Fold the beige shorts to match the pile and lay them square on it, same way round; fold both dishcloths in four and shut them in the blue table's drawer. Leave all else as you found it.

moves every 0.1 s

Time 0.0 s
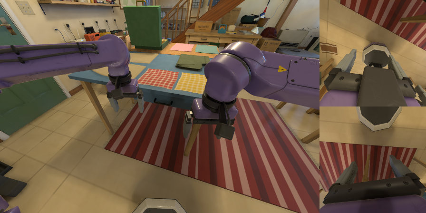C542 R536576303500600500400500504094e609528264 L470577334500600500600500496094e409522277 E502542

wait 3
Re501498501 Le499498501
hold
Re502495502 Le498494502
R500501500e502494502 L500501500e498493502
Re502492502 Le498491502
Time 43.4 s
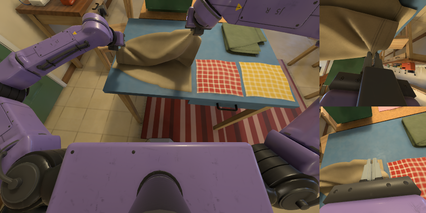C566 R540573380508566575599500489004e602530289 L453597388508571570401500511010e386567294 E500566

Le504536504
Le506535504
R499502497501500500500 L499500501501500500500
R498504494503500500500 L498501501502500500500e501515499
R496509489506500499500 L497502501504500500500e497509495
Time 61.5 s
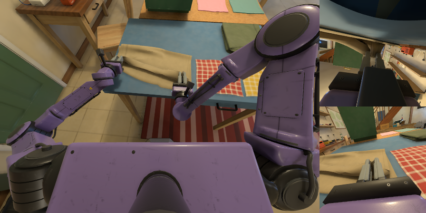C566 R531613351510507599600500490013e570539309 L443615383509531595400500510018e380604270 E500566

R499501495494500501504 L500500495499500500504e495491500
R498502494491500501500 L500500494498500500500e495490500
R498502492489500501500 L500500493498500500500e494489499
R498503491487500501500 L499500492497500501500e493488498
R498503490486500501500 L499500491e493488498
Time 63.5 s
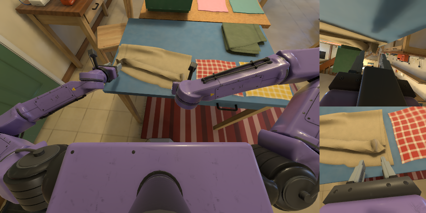C566 R528614334507574567599500490046e604545298 L441612366508550586400500510047e371585265 E500566

R499489492485500501505 L499488489494500500504e496485497
R499489492485500502500 L498487489493500501500e497487498
R499489493487500502500 L499487489493500501500
R499492495491500501500 L499491492
hold
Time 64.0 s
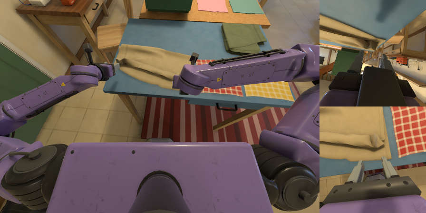C566 R528610331505586551599500490051e607545296 L440608361508557582400500510051e370580264 E500566

hold
L500499500
hold
R500500502499500500506 L501499501499500500506
R500499511496501501500 L503500508495500500500
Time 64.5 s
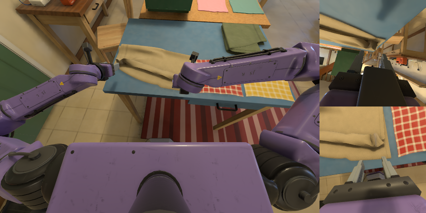C566 R528610331505587550599500490058e607545296 L440607361508558581400500510057e370580264 E500566

R499498521493502501506 L507500516490500501506e510506528
R499498529491503502500 L510500523486500501500
R499499531490503502506 L511500524484501502506
R500499529490503502500 L511500523484501502500
R499498528490503502506 L511499521484500502506
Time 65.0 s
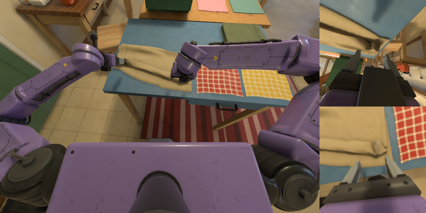C566 R527609341505592538599501486070e605547298 L444607369507572569401500510069e376583278 E500566

R499498526490503503500 L511499521484500501500
R499499526490503503506 L510500521484500501506
R499500525490503503500 L510500521485500501500
R498500524490503502504 L510500520485500502504
R498500522490503502500 L510500519486500502500e529495531
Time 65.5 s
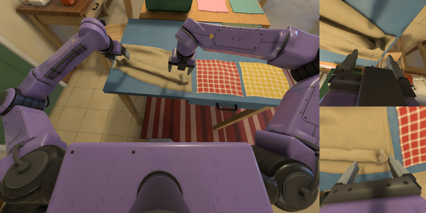C566 R527609352502597523598502481086e600549302 L448607378505586550401500510085e387582294 E500566

R498501522491503502500 L510501519486500502503e530495529
R498504522492503501500 L510504520487500501500e531496527
R497506522493503501505 L511507521488500501500e532496525
R497509521493504501500 L511511521489500501500e532497522
R497512520493504501500 L510514520490500501505e533498521
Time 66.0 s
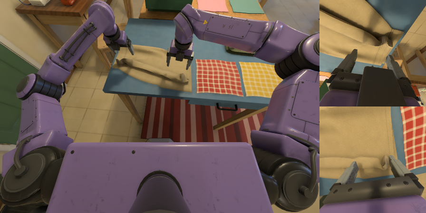C566 R526610362501599510597501477091e593550307 L453609387503595532401500510088e401580305 E500566

R498514517493504501500 L509515518490500501500
R499514514494503501503 L507516514490500501500
R499513509495503501500 L505515509492500501500
R500513505496502501500 L502514505493500501500
R499514502 L501514502
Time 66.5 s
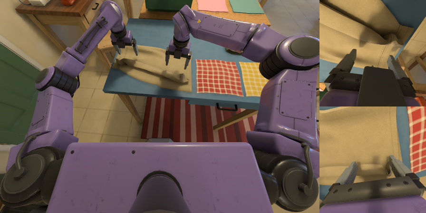C566 R525616367500600501596500472094e587554310 L456616392502598518401500510093e413579312 E500566

R500515500 L500515501497500500500
R500516500 L500515500
R500515499 L499514500499500500500
R500513500 L500512500499500501500
R500510500 L500509500
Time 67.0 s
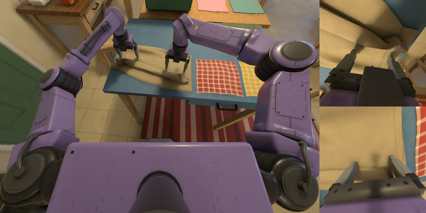C566 R525623368500600500596500472094e587557311 L456622393502599515401500510093e414581312 E500566

R500506500 L500505500498500500500
R500503499 L500503499498500500500
R500500498 L500501498497500500500
R500500497 L500500497
R500499495 L499500496497500500500
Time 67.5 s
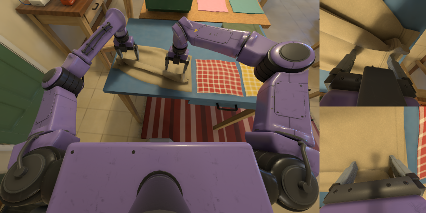C566 R525624367500600500596500472094e587558311 L456623392501599512401500510093e416580313 E500566

R499500494 L498500494e499503500
R499499492 L498500493497500500500
R499500491 L498500491497500500500
R499499489 L498500491497500501500
R499500488 L498500489
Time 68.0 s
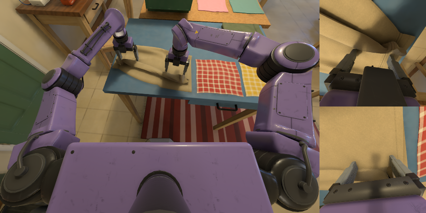C566 R525624364500600500596500472094e589558310 L455624389501600508401500510093e415581312 E500566

R499500487 L497500489498500501500
R499500486 L496500488497500500500
R498500485 L496500487497500500500
R499500484 L496500486497500500500
R498500483 L496500485497500500500
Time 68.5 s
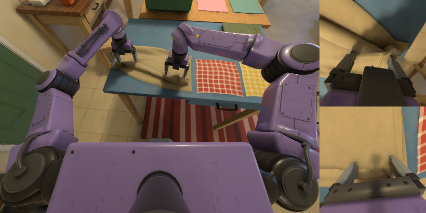C566 R524624358500600500596500472094e592557309 L453624384500600505401500510093e411581310 E500566

R498500482 L496500484497500500500e490503495
R498500482 L496500484497500500500
R499500483 L496500484497500500500
R499499488 L497500489
hold
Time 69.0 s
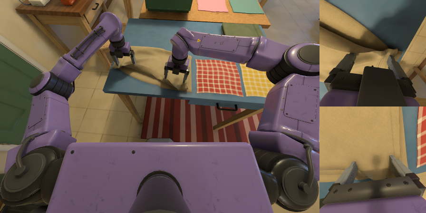C566 R524624351500600500596500472094e595557308 L452624378500600501401500510093e406582308 E500566

R500500498
L500500500
hold
hold
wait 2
R498500498 L503500496
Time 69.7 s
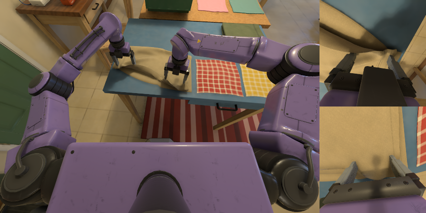C566 R524624350500600500596500472094e595557308 L452624377500600500401500510093e406582308 E500566

R496500495 L506500492
R494499493 L508500489
R493499492 L509500488
R493499492 L509500488
R494500491 L509500487
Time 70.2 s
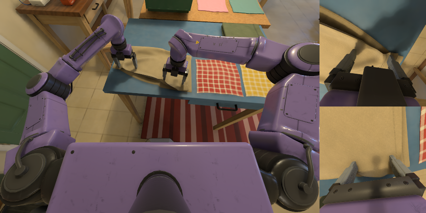C566 R522624348500600500596500472094e594557308 L454624374500600500401500510093e404581307 E500566

R494500491 L508500487
R494500490 L507500486
R494500490 L507500486e497503498
R495500490 L507500486
R495500490 L508500485
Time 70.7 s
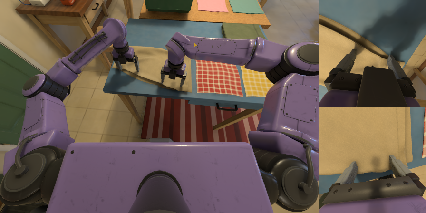C566 R519624344500600500596500472094e594557308 L458624368500600500401500510093e402582306 E500566

R494500489 L507500484
R493500488 L508500482
R493500486 L507500481
R493500486 L508500480
R494500486 L507500481
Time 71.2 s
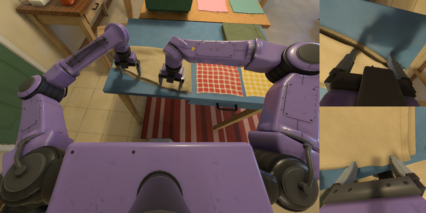C566 R516624338500600500596500472094e593557308 L461624360500600501401500510093e399581304 E500566

R494500486 L507500481
R495500486 L506500482e496502497
R496500487 L505500484
R498499488500500500497 L505500486
R499499489501500500500 L503500489501500500500
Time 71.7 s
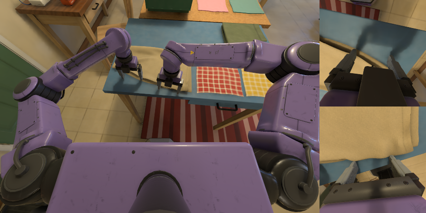C566 R514624333500600500596500472091e593556308 L464624353500600500401500510093e397581302 E500566

R501498489503499499496 L502498491503500500494
R503494490506498499497 L500494493506500500500
R505488492508497499497 L498488494508500499492
R507482492509497499500 L496482495509500499500
R509477494509496498496 L495477495509500499496
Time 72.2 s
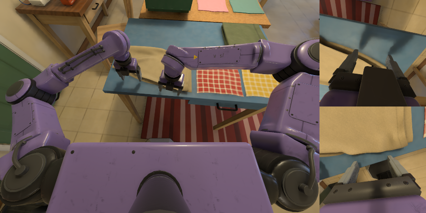C566 R515621329501600509597502474084e596553306 L463621349501600509401500510084e393580300 E500566

R511473494509496498500 L494472496509500500500e488491491
R513469495509496498496 L492469496509500500495e489491491
R515466495510496498500 L491466496509500499500
R515466496509497498500 L491467497509499499500
R511476497506498499500 L494476498
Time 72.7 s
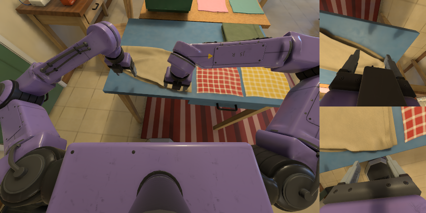C566 R521608327503597523598502480076e602546300 L460608348502597523400500510075e388576296 E500566

L497487499503500500500
hold
hold
hold
B501500501
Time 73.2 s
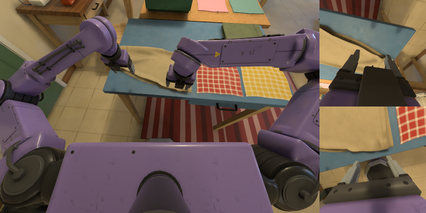C566 R522605326503597525598502481076e603544298 L459605348502597525400500510075e387575295 E500566

L500500500 B504500508
R500500500 B512500521
R499500501 L499501501 B521501537
B529501551
L497502502 B535502562
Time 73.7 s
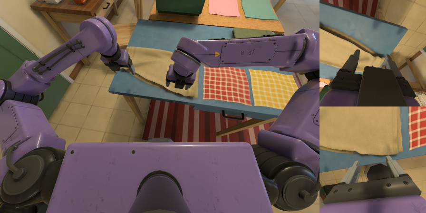C566 R522605326502597525598502481076e603544299 L459605348502597525400500510075e387575295 E500566

R498500501500499499500 B540503571
B545503579
L510506509 B546503577
B544503574
B540502572
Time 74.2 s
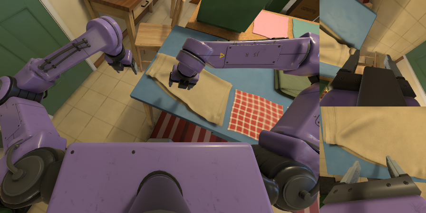C567 R528606326504597524598501482076e615546294 L465607347503597524400500510075e398574295 E500566

B534502562
R506499495501500501500 B530502552
B524501535
L495508510 B514500519
R492503506 L492506507
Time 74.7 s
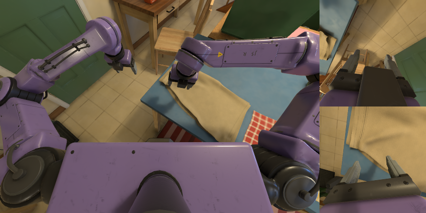C566 R524606329502597525598503482076e606547301 L461605350502597525401499510075e391576300 E500566

L496502502
hold
R506501500
hold
hold
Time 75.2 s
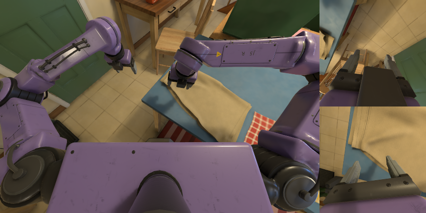C566 R525606329502597526598502482076e607547301 L462605351502597525401499510075e392576301 E500566

hold
hold
hold
hold
R503501503 L504501501500497500500
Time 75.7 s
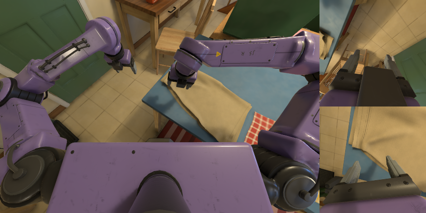C566 R525606329503597526598502482076e608547301 L462605351502597525400500510075e392576300 E500566

R504501506499501500500 L505501501499493499500
R507501510499502500500 L509501501499488498500
R509501513498503501497 L512501501498484497500
R511500515498503501500 L515500501498481496500
R511500516498504501500 L516500501497478496497
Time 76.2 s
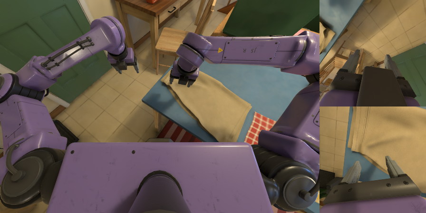C566 R527605333503597524598502479073e609547300 L465605351501597524400503492075e395573303 E500566

R511500517498504501500 L517500500497477496500e503491503
R511501518498504501500 L517501500497477496497
R510501518498504501500 L518500500498477496500
R510501518498504500497 L518500501498477496500
R509501517498504500500 L518500501498477496500
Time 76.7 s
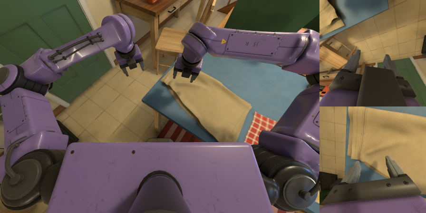C566 R532605340503598521596503473073e610548300 L472605350499598521409508459071e401569307 E500566

R509501517498504500500 L517501501497476495500
R509501517498504501500 L518501500497476495500e502491501
R509501517498504501500 L518501500497477495497
R508501517498504501500 L518501500498477496500
R508501517498504501497 L518501500498477496500
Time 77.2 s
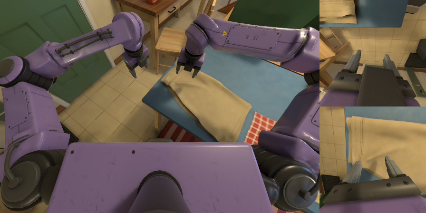C566 R535605347504598517594502467070e610549301 L479605349499599516430511430068e406565311 E500566

R507502517498504501500 L518501500498477496500
R507502516498504501500 L518501500497477496500
R507502516498504501500 L519501501497477495500e503490500
R506501516498504501500 L519501501497477496497e502493500
R506501516498504501500 L519502500498476496500
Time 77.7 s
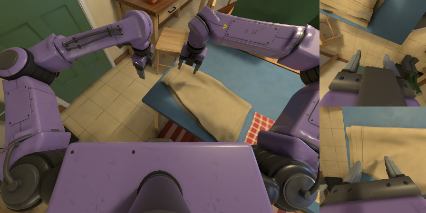C566 R538605353503599514592502462067e608549302 L487605349501599513459512410064e412561313 E500566

R505502516498504500497 L518502500498476498500
R505503516498504501497 L518503500498476498500
R505504516498504501500 L519503500498477499500
R504504517497504501500 L519504501498477499500e507488500
R503505517497503501500 L520504500498477499500e509490501
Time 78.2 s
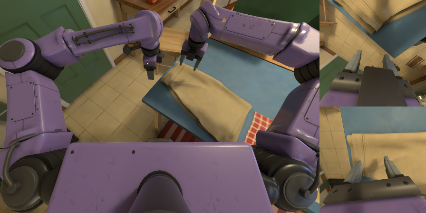C566 R540605360503599510590502456064e606550304 L494605348499599510493510401065e419556315 E500566

R503505517498503501500 L519506500498476498500
R502506516498504501500 L519506500498476498500
R502507516498504501500 L519506500498476499500
R502508516498504501500 L520507500498477499497
R501508516498504501500 L520508500498477499500e509492500
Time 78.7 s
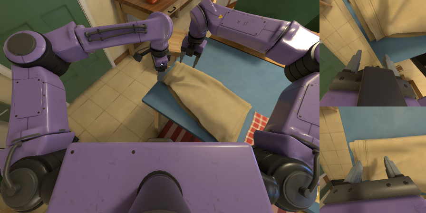C566 R541607366502600507587501451064e602551307 L502607347498600506529507404062e427553317 E500566

R501508516498504501500 L520508501498477498500
R500509516497504501500 L519508500498476498500
R499509516498504501497 L519508500498476498500
R499509516498504501500 L520509500498476499500
R498509515498503501500 L520510500498477499500e507494499
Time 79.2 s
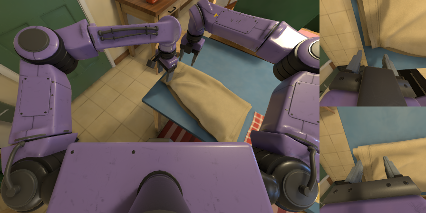C566 R540610372501600503584501446061e597553310 L510610347499600503560503420062e435551317 E500566

R499509515498503501500 L519509500498478499500
R498509513498503501500 L517508500498480499500
R499508511 L514507501499484499500
R499506509499502501500 L511505501499488499500
L507504501
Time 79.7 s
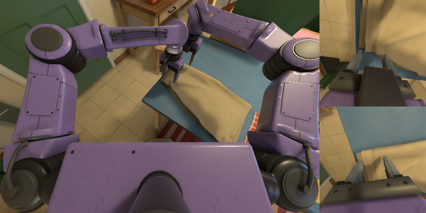C566 R540613377500600500582500443061e593556313 L516613346499600500579501439062e442550317 E500566

hold
R500502502
hold
L502502502500500500500
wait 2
R501502503 L502502502
R501503504 L503503503
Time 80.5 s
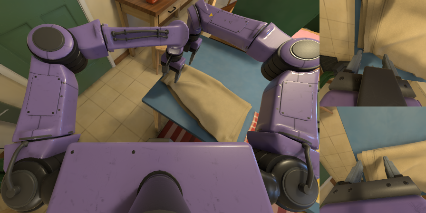C566 R540613378500600500582500442061e592556313 L517613346500600500581500442062e442550318 E500566

hold
L503503503
hold
hold
R502506500 L504506502
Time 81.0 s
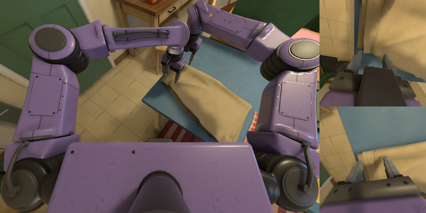C566 R540614378500600500582500442061e592556313 L517614347500600500581500442062e443551318 E500566

R503510499 L506510502
R504514498 L508514502
R504515498 L508514502e494503501
R503515498 L506514502e493504501
R502515499 L504514502
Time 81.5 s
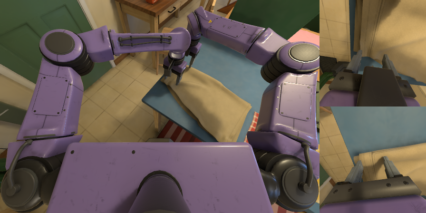C566 R541619377500600500582500442061e594558313 L520619347500600500581500442062e445554318 E500566

R501515501 L503515502
R501515502 L502515502
R500515502 L502516502
R500515501 L502515502
R500511501
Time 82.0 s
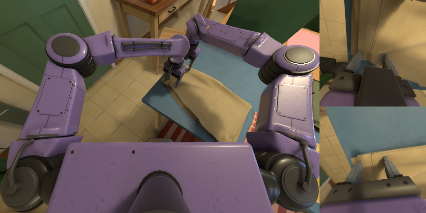C566 R541624376500600500582500442061e594561313 L520624347500600500581500442062e446556319 E500566

hold
hold
L501502501
hold
hold
R501503502 L501503502
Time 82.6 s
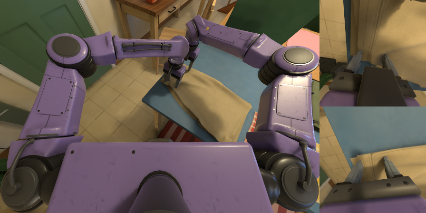C566 R541625376500600500582500442061e594561313 L520625346500600500581500442062e446557319 E500566

R501504502 L502504502
R501505502 L502506502
L502506502
R500504502 L501506502
R500504502 L501506502
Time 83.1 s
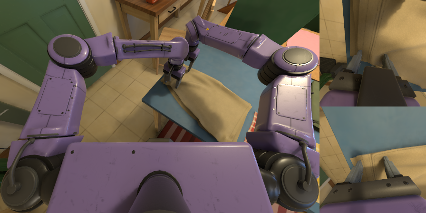C566 R541626376500600500582500442061e594562314 L520626347500600500581500442062e446557319 E500566

hold
R501505502
hold
R501505502500500500492 L502505502499500500490
L502505502499500500490
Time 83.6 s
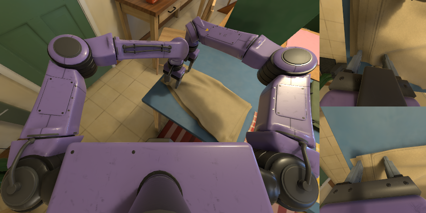C566 R541626377500600500582500442061e594562314 L520627347500600500581500442060e446557319 E500566

R501504502
R501505502
R501505502499500500493 L502505502500500500494
R501505502
hold
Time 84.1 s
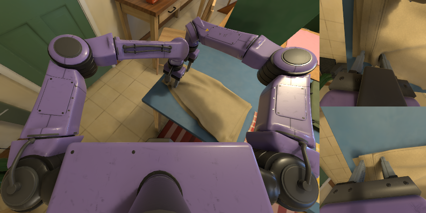C565 R541627377500600500581500442046e595562314 L520627347500600501582501442047e446557320 E500566

R501506502
R501506502499500500493 L501505502499500500492
hold
R501505502499500500492 L502505502499500500493
hold
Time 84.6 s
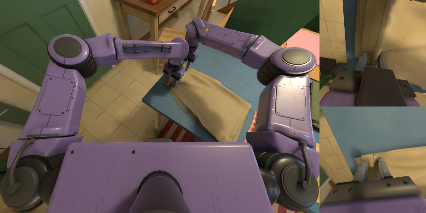C565 R541627377499600500581501442032e594562314 L520627347500600501582501442033e446557320 E500566

R501506502500500500493 L502505501499500500493
hold
R502506502499500499492 L502506501499500500492
hold
R501506502499500499493 L502505502499500500492
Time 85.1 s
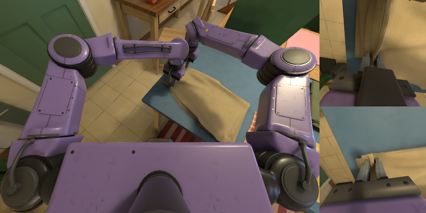C565 R541627377500600500581500442019e594562314 L520627347500600501582501442020e446557320 E500566

hold
R502506502500500500493 L502506502499500500494
hold
R502506502499500500494 L501505502
R501506502499500500494
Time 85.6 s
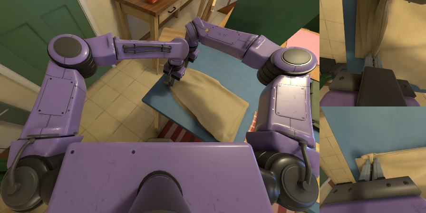C565 R541626377500600501581500442011e595562314 L520627347500600501582500442008e446557320 E500566

R501506503499500500495
L501506502
hold
L501505502
hold
hold
L501506502
hold
hold
L501505502
hold
hold
L501506502
hold
hold
L501505502
hold
hold
L501506502
hold
hold
L501505502
hold
hold
L501506502
hold
hold
L501505502
hold
hold
L501506502
hold
hold
L501505502
hold
hold
L501506502
hold
hold
L501505502
hold
hold
hold
L501506502
hold
hold
L501505502
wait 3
L501506502
hold
hold
L501505502
hold
hold
R502502502 L501502502
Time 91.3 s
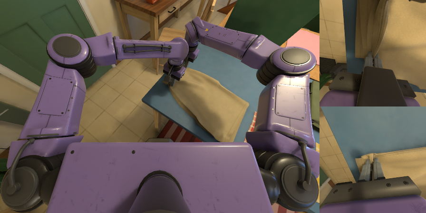C565 R541626377500600500581500442011e594562314 L520627347500600501582500442008e446557320 E500566

R502498502 L502497502
R502491502 L502491501
R503485501 L503484501
R503479500 L503479500
R504477499 L504476500
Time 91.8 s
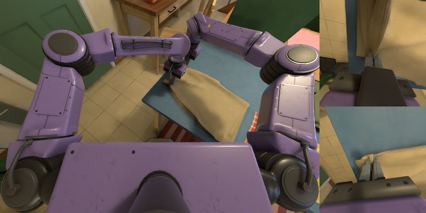C566 R542622376500600500581500442011e595559313 L520622346500600500582500442007e446554318 E500566

R504475500 L505475500e491482495
R505476499 L506475499e492483495
R506476499 L507476499
R508477497 L508476497
R509476496 L509476497
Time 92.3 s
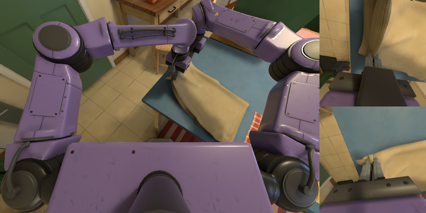C566 R543611375500600500581500442011e597554311 L522611345500600500582500442007e447548317 E500566

R510477495 L511476496
R510479495 L511478495
R510481496 L511481495e497485495
R508485496 L510485497
R506489498 L508489498
